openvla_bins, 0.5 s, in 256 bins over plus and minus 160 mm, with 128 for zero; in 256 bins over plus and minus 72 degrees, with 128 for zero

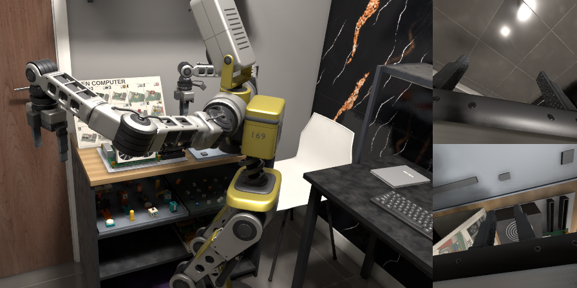R -150 -134 1849, -8 91 41, 45 40 -80, 29. L -441 14 1077, -7 91 41, 78 31 -54, 110. Base. Camera 798, 7 -91 -41

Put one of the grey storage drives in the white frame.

183 105 205 128 128 128 51 128 128 128 128 128 128 255 128 128 128
